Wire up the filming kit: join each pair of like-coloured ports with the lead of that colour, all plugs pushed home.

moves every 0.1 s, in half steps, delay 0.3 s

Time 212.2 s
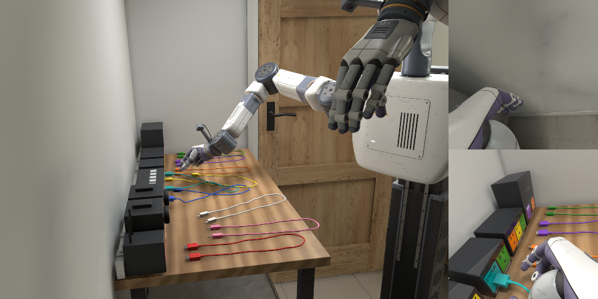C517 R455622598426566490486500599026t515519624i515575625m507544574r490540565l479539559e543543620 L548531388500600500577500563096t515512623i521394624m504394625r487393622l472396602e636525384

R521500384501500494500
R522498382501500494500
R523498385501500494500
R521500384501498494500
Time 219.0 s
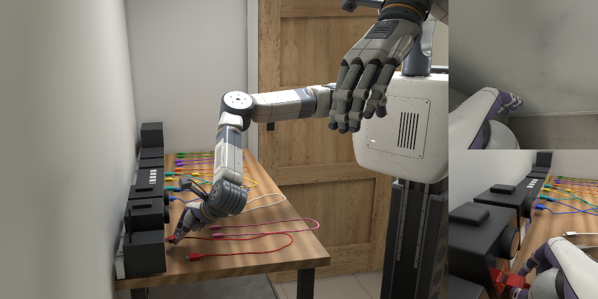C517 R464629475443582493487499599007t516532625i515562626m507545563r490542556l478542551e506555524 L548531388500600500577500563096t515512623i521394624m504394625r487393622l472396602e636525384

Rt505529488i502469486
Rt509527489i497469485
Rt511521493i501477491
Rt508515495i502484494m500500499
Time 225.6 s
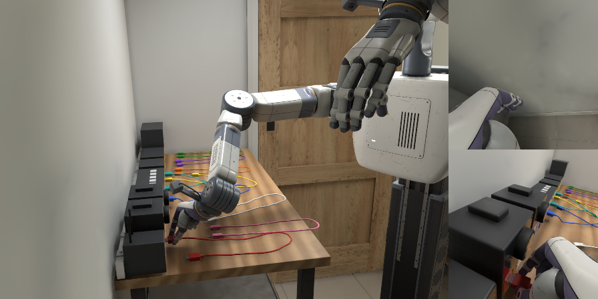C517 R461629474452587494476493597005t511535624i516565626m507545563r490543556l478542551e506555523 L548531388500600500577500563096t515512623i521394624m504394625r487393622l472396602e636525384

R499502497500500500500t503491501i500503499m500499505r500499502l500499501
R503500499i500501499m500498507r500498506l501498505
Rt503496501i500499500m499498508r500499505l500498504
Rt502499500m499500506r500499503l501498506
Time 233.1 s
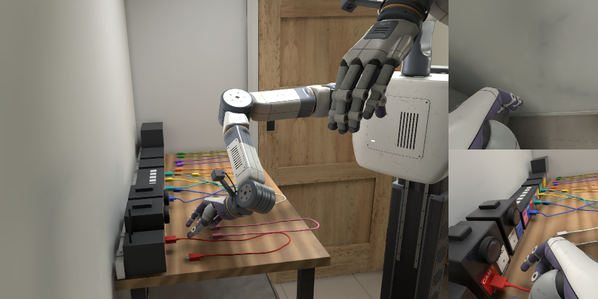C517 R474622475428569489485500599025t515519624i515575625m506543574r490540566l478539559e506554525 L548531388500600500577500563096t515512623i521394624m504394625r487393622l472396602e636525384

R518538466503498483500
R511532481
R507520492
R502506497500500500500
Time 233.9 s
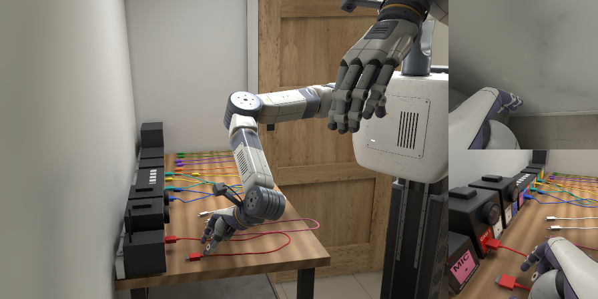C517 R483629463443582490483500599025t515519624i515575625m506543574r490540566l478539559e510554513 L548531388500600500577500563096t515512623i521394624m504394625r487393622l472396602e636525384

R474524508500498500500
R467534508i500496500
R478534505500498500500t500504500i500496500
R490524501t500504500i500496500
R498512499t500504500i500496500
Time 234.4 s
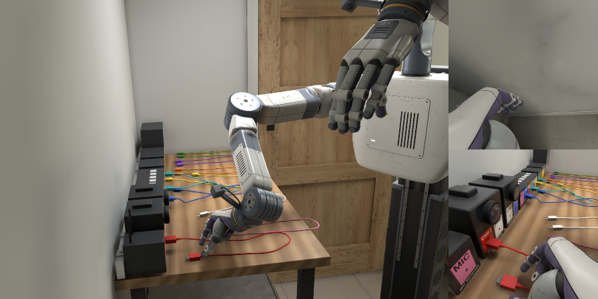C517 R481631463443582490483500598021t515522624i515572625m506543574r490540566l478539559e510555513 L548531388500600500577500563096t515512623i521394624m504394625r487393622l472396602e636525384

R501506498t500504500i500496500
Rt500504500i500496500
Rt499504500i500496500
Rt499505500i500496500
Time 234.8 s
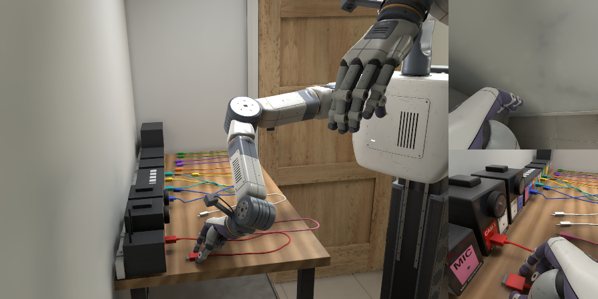C517 R478636464444582490482500598015t515526624i515568625m506543574r490540566l478539559e510558513 L548531388500600500577500563096t515512623i521394624m504394625r487393622l472396602e636525384

Rt499505500i500495500
Rt498505500i500495500
Rt499505499i501495499
Rt500516495i502485495m500500498r500501498l501501498
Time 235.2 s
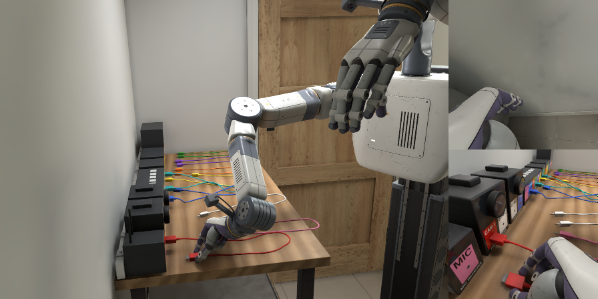C517 R478636464443582490482500598010t517529625i515565625m506543574r490540566l478539559e510558513 L548531388500600500577500563096t515512623i521394624m504394625r487393622l472396602e636525384

Rt501526489i504475489m500500497r500500497
R499504502t502530487i505473487m500500497l501500497
R500492504t502530487i506472487m500500497r500500497l500500498
R499478506m500500497r500500497l500500498
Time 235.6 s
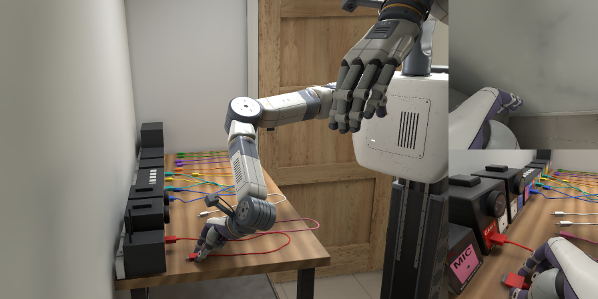C517 R478636463443582490482500598006t517531625i515562625m506543573r490540565l479539558e510558513 L548531388500600500577500563096t515512623i521394624m504394625r487393622l472396602e636525384

R497456512t502528489i505474489m500500497r500500497l500500498
R498442522t500520493i503482493m500500497r500500497l501501498
R493440547t499514496i502487496m500500497l501501498
R487452572t500514496m500500497r500501497l500501498
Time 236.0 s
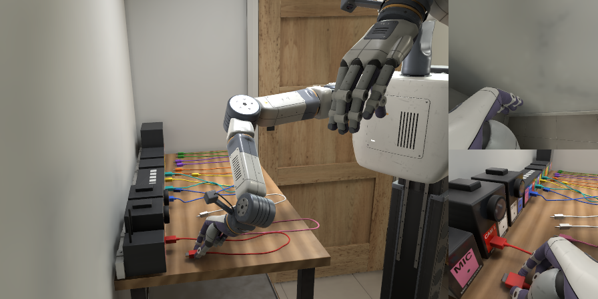C517 R478633464444582490482500598005t517532624i515562625m506544569r490540561l479540556e510557514 L547531387500600500577500563096t515512623i521394624m504394625r487393622l472396602e636525384

R483472595m500500497l500500498
R481490605m500500497r500501498l500500498
R480500610500502500500
R482500608m500501499r500501499l500501499
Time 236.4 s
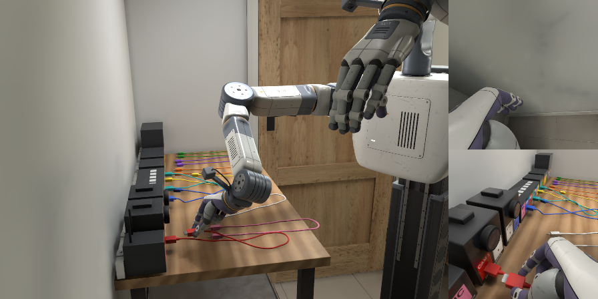C517 R476622475444582489482500598006t516532625i515562625m506544566r490541558l479541553e506549524 L548531387500600500577500563096t515512623i521394624m504394625r487393622l472396602e636525384

R483500609
R480500610
R482502611r499501499
R480502610500502500500
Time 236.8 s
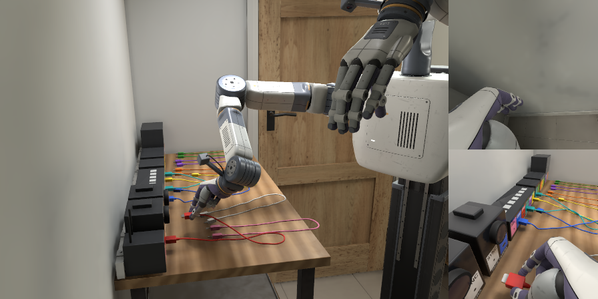C517 R473622497443582490482500598007t516532625i515562625m507544563r490541557l479541551e503546545 L547531388500600500577500563096t515512623i521394624m504394625r487393622l472396602e636525384

R480502610
R480500610e535520612
R482500608e545534616
R480502610
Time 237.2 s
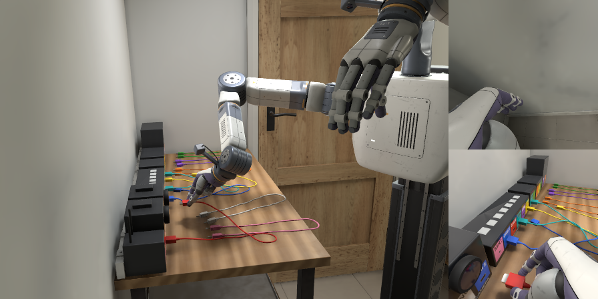C517 R469622520443582490483501599007t516532625i515562625m507545563r490542556l478541551e505545567 L547531388500600500577500563096t515512623i521394624m504394625r487393622l472396602e636525384

R477506600
R473514587502502501500
R468522560
R464528537
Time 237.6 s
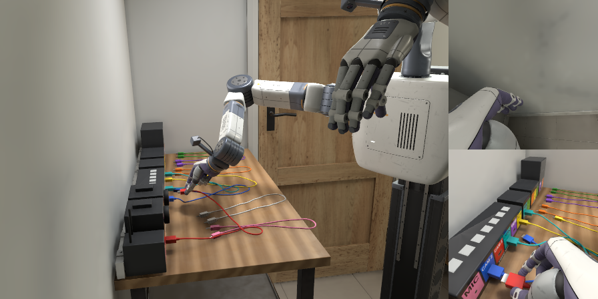C517 R465622542444582490483501599007t516532625i515562625m507545563r490542556l478542551e513550590 L547531388500600500577500563096t515512623i521394624m504394625r487393622l472396602e636525384

R469526516
R476520504
R488512500t502515495r500501500
hold
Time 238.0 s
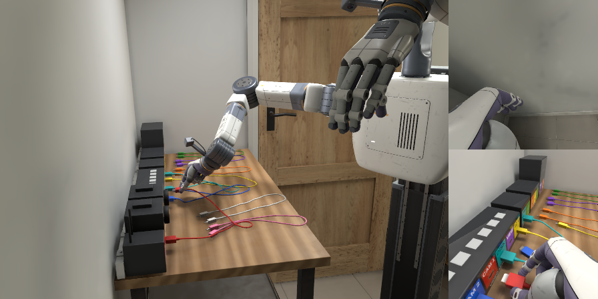C517 R457628554443582491484500599007t516532625i515562625m507545563r490542556l478542551e519553599 L547531388500600500577500563096t515512623i521394624m504394625r487393622l472396602e636525384

hold
R500498500
hold
R497500498
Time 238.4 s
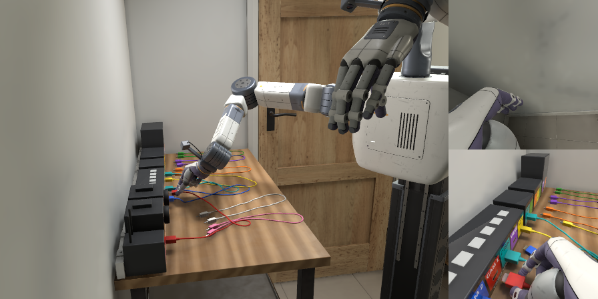C517 R456629554443582491484500599007t517532624i515563625m507545563r490543556l478542551e518553597 L548531388500600500577500563096t515512623i521394624m504394625r487393622l472396602e636525384

R490500497501498498500
R484500495503498499500
R483500497
R489500498
R494498499
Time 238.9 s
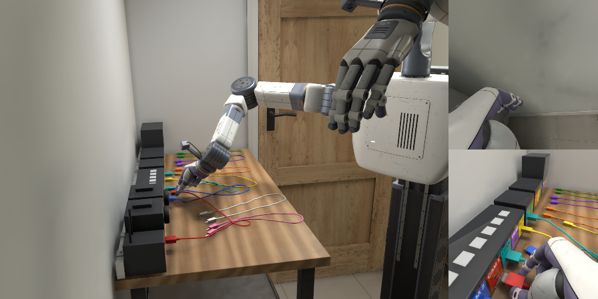C517 R455629553444582491483500599007t517532624i515563625m507545563r490543556l478542551e518553597 L548531388500600500577500563096t515512623i521394624m504394625r487393622l472396602e636525384

hold
R497500501
R497504501
R496502500
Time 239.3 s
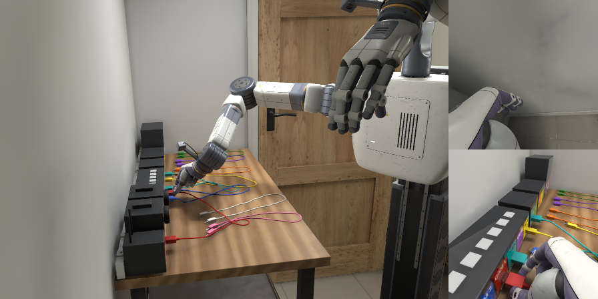C517 R453629553444582492483499599007t517532624i515563625m507545563r490543556l478542551e517552596 L547531388500600500577500563096t515512623i521394624m504394625r487393622l472396602e636525384

R494498499
R494498499t501516495i503484495
R494502499t502519494i503481494
R494502499t503522492i504478492
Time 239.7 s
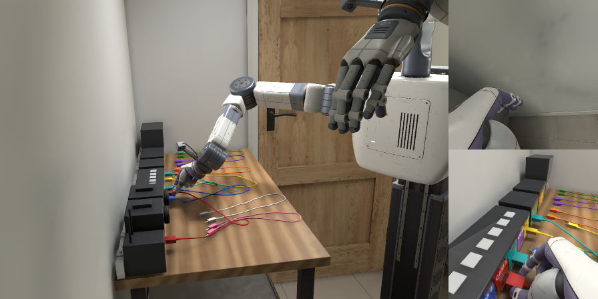C517 R452629553444582492483499599006t517532624i515563625m507545563r490543556l478542551e517553595 L548531388500600500577500563096t515512623i521394624m504394625r487393622l472396602e636525384

Rt503524491i504475490
Rt503527489i505473488
Rt504529488i506471487
hold
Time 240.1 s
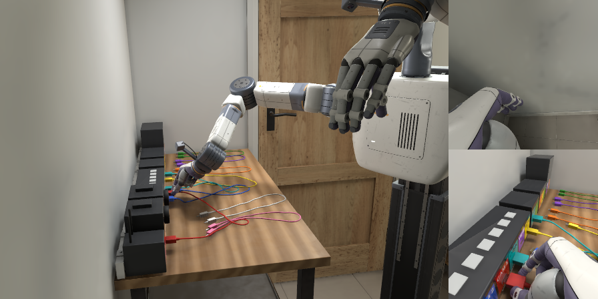C517 R452629553444582492483499599006t516533624i515563626m507545563r490543556l478542551e516552595 L548531388500600500577500563096t515512623i521394624m504394625r487393622l472396602e636525384

R495502497
R492502498
R490502497
R489502496
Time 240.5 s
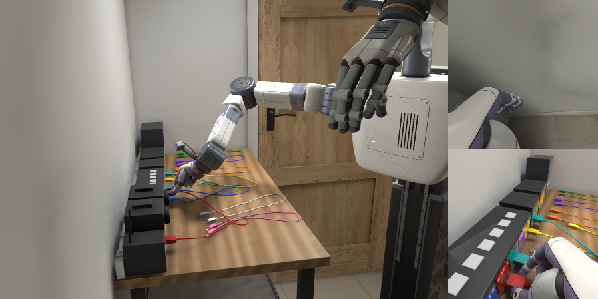C517 R452629553444582492483499599006t516533624i515562625m507545563r490543556l478542551e516552595 L548531388500600500577500563096t515512623i521394624m504394625r487393622l472396602e636525384

R487502494
R485502493
R484502495
R485502493
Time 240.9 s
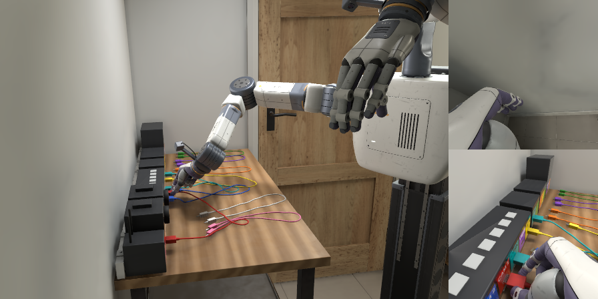C517 R451629553444582492483499599006t516533624i515562625m507545563r490543556l478542551e516552594 L548531388500600500577500563096t515512623i521394624m504394625r487393622l472396602e636525384

R489502496
R489502496
hold
hold
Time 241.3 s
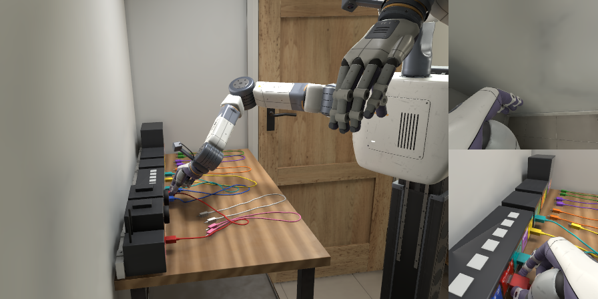C517 R450629552444582492483499599006t515533624i515562625m507545563r490543556l478542551e515552594 L548531388500600500577500563096t515512623i521394624m504394625r487393622l472396602e636525384

R493502496
R498502496
R499502497
R499502497
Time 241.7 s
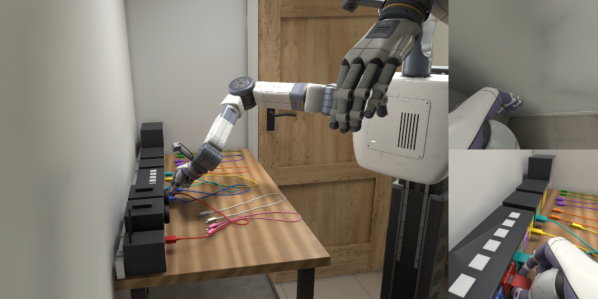C517 R449629552444582492484498599006t515533624i515562625m507545563r490543556l478542551e515552593 L548531388500600500577500563096t515512623i521394624m504394625r487393622l472396602e636525384

hold
hold
Rt504523491i504477491
Rt501509497i501491497
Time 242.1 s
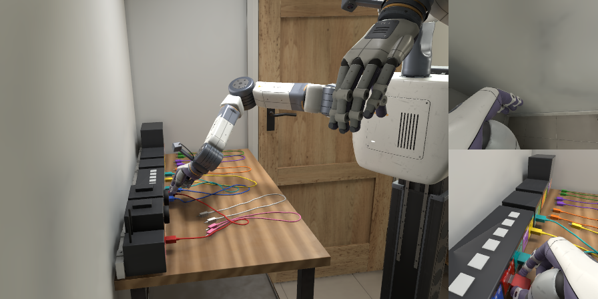C517 R450630552444582492483499599006t516533624i515562625m507545563r490543556l478542551e515552593 L548531388500600500577500563096t515512623i521394624m504394625r487393622l472396602e636525384

Rt500499500i500501500
Rt500497500i500503500
Rt500495500i500504500
Rt500493500i500504500m500499504r500500503l501498502
Rt500496500m500500506r500500504l500498505
R502500501i500501500m500500506r500499504l501498505
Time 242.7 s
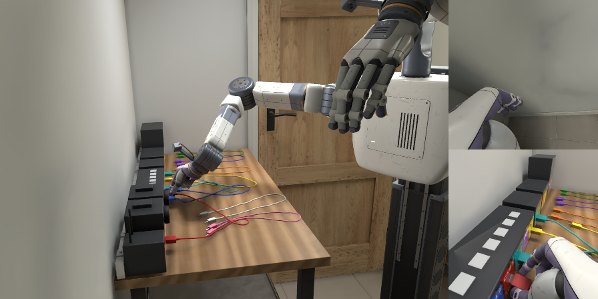C517 R449630552444582492483499599009t516531624i515565626m507545563r490543556l478542551e515552593 L548531388500600500577500563096t515512623i521394624m504394625r487393622l472396602e636525384

Rt499499500i500499500m500500504r500496505l500499503
Rt499499500m500501503r500497504l500500502
Rm500500502r500498503l500500502
R502500501t499498501m500500502r500500502
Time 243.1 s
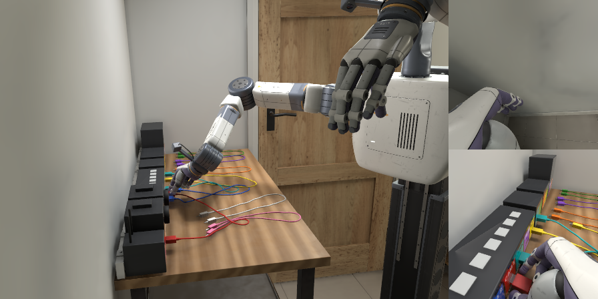C517 R449630552443582491483499599015t516527624i515569626m507544568r490543560l478539555e515552593 L548531388500600500577500563096t515512623i521394624m504394625r487393622l472396602e636525384

R504500500499500502500m500500502r500500502l501500502
R517504503497502512500
R530510504494502525500m500500502r500501501
R536512506495502532500t499498500l500500501
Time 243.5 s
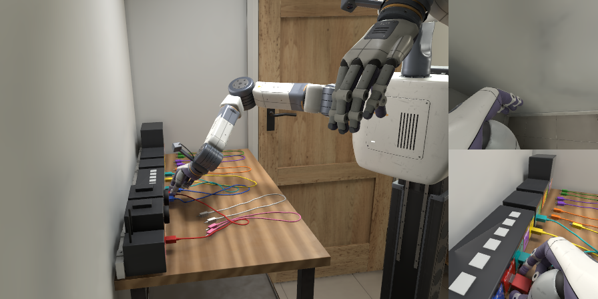C517 R449630552443582491483499599015t515526624i515568626m507544571r490539564l478539558e515552593 L548531388500600500577500563096t515512623i521394624m504394625r487393622l472396602e636525384

R532510505492502533500t500499500
R520506502494502522500t500501500
hold
hold
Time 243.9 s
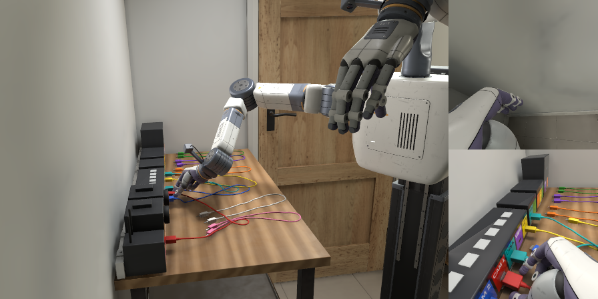C517 R454631553432573490484499599016t515525625i515568626m507544574r490540566l479539559e517554595 L548531388500600500577500563096t515512623i521394624m504394625r487393622l472396602e636525384

R500502500
hold
Rt500507500i500494500
hold
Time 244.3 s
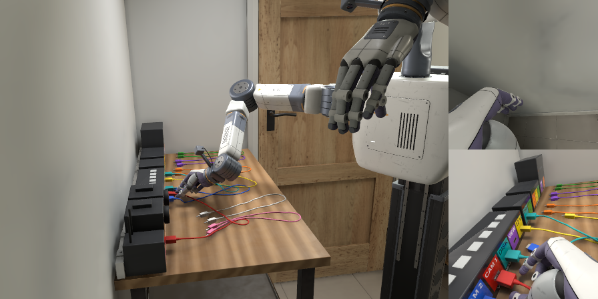C517 R456631553426566489485500599015t515526625i515568626m507544574r490540566l479539560e517555596 L548531388500600500577500563096t515512623i521394624m504394625r487393622l472396602e636525384

R501500498t500507500i500494500
Rt500507499i501494500
Rt500506499i501494500
Rt500506500i501494500
Rt500504500i500494500
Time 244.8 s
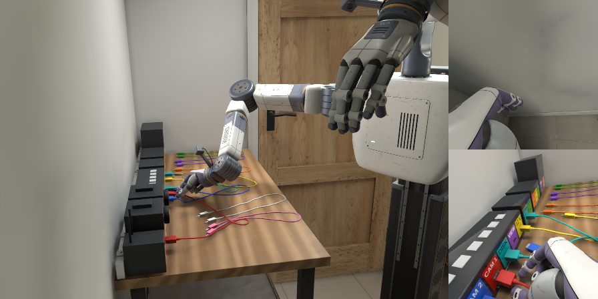C517 R456631553426566489485500599005t515533625i515562626m507544574r490540566l479539560e517555596 L548531388500600500577500563096t515512623i521394624m504394625r487393622l472396602e636525384

Rt500504500i500494500
Rt501506498i501493498
Rt502516495i503484494m500500498r500500498l500500498
Rt503524491i504477490m500500497r500500497l501500497
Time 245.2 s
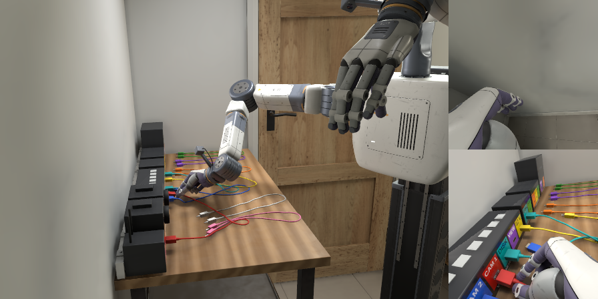C517 R456631553426566489485500599000t514538625i516556627m507544574r490540566l479539560e517555596 L548531388500600500577500563096t515512623i521394624m504394625r487393622l472396602e636525384

Rt503527489i504477489m500500497
Rt502524491i503479491m500500497r500500497l501501497
Rt502523491i503477490m500500497r500500497
R496500500t502524490i503476489m500500497l500500498
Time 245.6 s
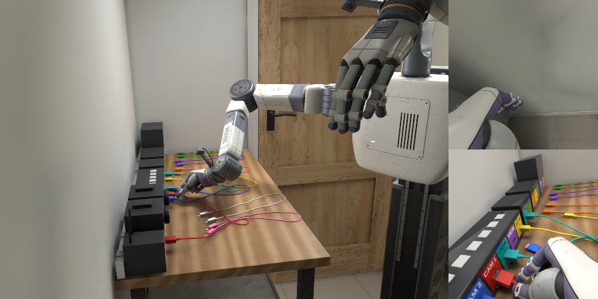C517 R457631553426566489485500599000t515538625i517554626m507544572r490540564l479539557e517555596 L548531388500600500577500563096t515512623i521394624m504394625r487393622l472396602e636525384

Rt502524490i503475489m500500497r500500497l500500498
R494500499m500500497l500501498
Rm500500497r500501497l500501498
Rm500500497l500501498
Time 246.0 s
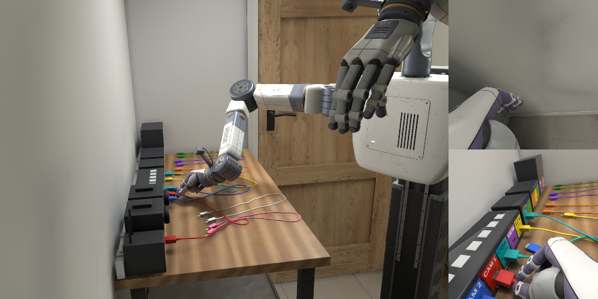C517 R457631553426566489485500599000t515540625i517555627m507544568r490540561l479540555e517555596 L548531388500600500577500563096t515512623i521394624m504394625r487393622l472396602e636525384

Rr500501498
R492498498
R488492500m500501499r500501499l500501499
R486490501
R482492499
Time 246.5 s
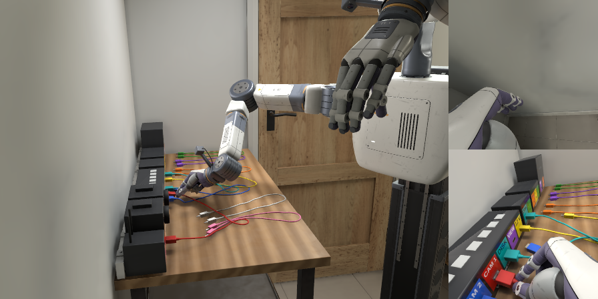C517 R456631553426566489486500599000t515540625i517555627m507544564r490541557l478541552e517555596 L548531388500600500577500563096t515512623i521394624m504394625r487393622l472396602e636525384

R480496498r499501499
hold
hold
hold
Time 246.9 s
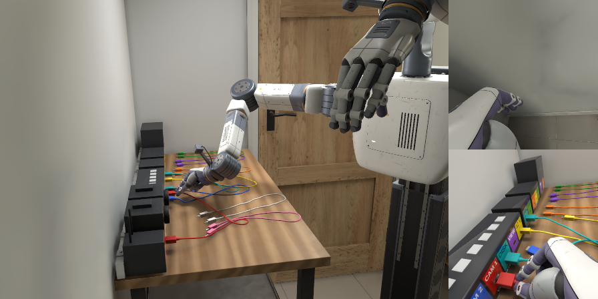C517 R456630554426566489486500599000t513541624i517555627m507545563r490542557l478542551e517555596 L548531388500600500577500563096t515512623i521394624m504394625r487393622l472396602e636525384

R485500486
R481500481
R478502482
R475502483
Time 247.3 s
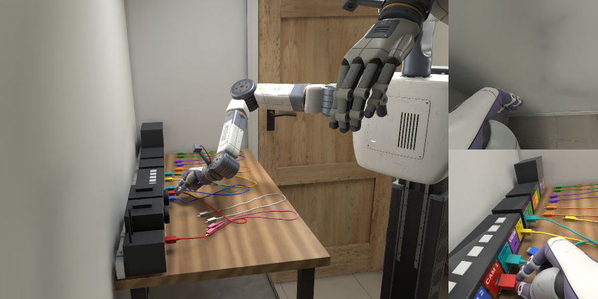C517 R455630554426566490486500599000t510542624i517555627m507545563r490543556l478542551e517555597 L548531388500600500577500563096t515512623i521394624m504394625r487393622l472396602e636525384

R473500483
R472498481
R472498481
R477504484
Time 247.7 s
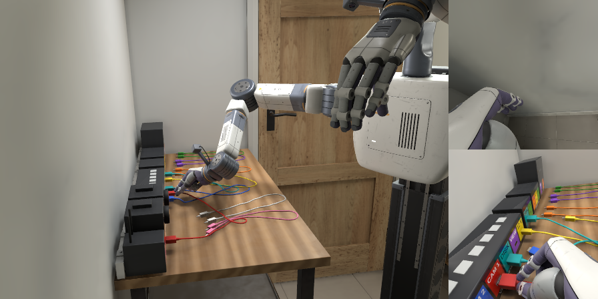C517 R455630554426567490487500599000t509543624i516556627m507545563r490543556l478542551e517555595 L548531388500600500577500563096t515512623i521394624m504394625r487393622l472396602e636525384

R486504489
R496504495
R498504496499496502500
hold
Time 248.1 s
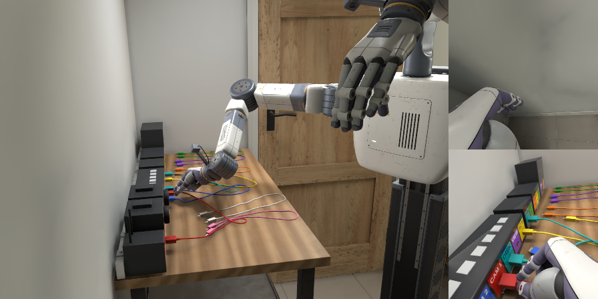C517 R454629553426567491487500599000t509543623i516557627m507545563r490543556l478542551e516555595 L549531388500600500577500563096t515512623i521394624m504394625r487393622l472396602e636525384

hold
hold
hold
R496502495t506518493i503476490r500500501l500500501
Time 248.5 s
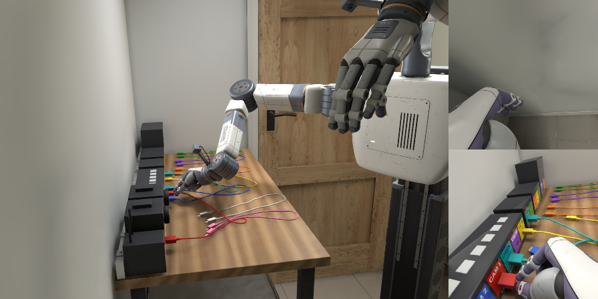C517 R454630553426566490486500599000t510543624i517556627m507545563r490543556l478542551e517555596 L548531388500600500577500564096t515512623i521394624m504394625r487393622l472396602e636525384

Rt506504497i501490495m500499505r500499502
Rt505489500i499506498m500498508r500498505l501499504
Rt504484500i498511498m500499507r500498508l501498505
R498502496t503484501i498513499m499501504r500499507
Rt500491501i498512500m500500502
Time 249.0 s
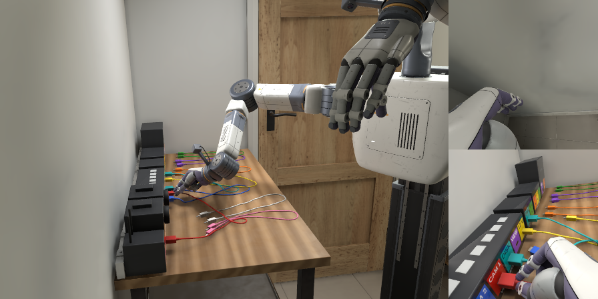C517 R454630554425566490486500599000t511541624i517556627m507545564r490542557l478542552e517555596 L548531388500600500577500563096t515512623i521394624m504394625r487393622l472396602e636525384

Ri499508500m500500502r500500502l500500502
Ri500501500m500500502
Rt500501500i500497501m500500502l500500502
hold
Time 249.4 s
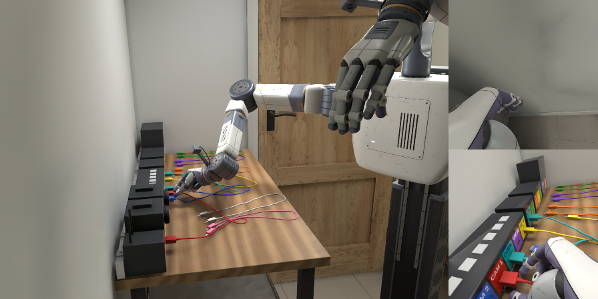C517 R454630553426566489485500599017t515525624i515570625m506544572r490540565l478540557e517555596 L548531387500600500577500564096t515512623i521394624m504394625r487393622l472396602e636525384

hold
R503500499l501499501
R503500502
R502502504
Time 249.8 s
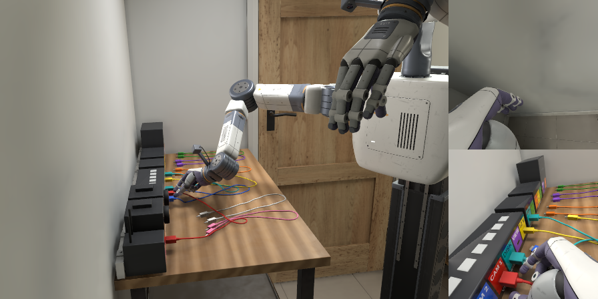C517 R454630553426566489485500599016t515526625i515569626m507544574r490540566l478540559e517555596 L548531388500600500577500563096t515512623i521394624m504394625r487393622l472396602e636525384

R501502505
R502502504
R502502504
hold
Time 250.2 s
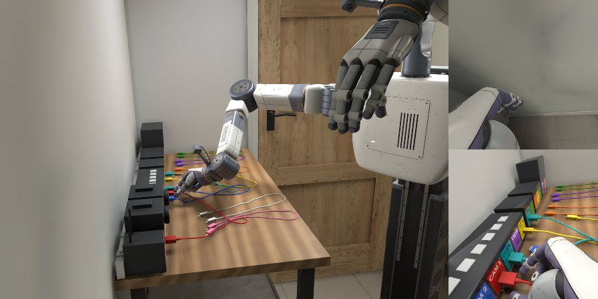C517 R454630553426566489485500599015t515526625i515568626m507544574r490540566l479539559e517555596 L548531388500600500577500563096t515512623i521394624m504394625r487393622l472396602e636525384

hold
hold
Rt500505500i501493500
hold
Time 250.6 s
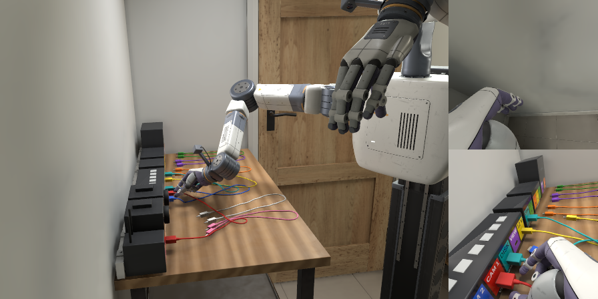C517 R455630554426566489485500599015t515526625i515568626m507544574r490540566l479539559e517555597 L548531388500600500577500563096t515512623i521394624m504394625r487393622l472396602e636525384

R500498500t500505500i501493500
Rt500505500i500493500
Rt500505500i500493500
Rt500505500i501493500
Rt500505500i501493499
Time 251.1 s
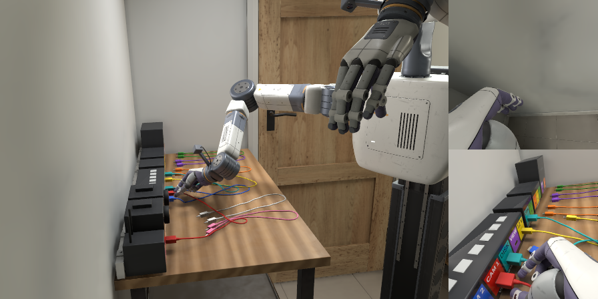C517 R455630554426566489485500599007t515531625i516561626m507544574r490540566l479539559e517555597 L548531388500600500577500563096t515512623i521394624m504394625r487393622l472396602e636525384

Rt500505500
Rt500502499
Rt501510496i502488496m500500499r500500499l500500499
Rt502518493i504480492m500500497r500500497l500500497
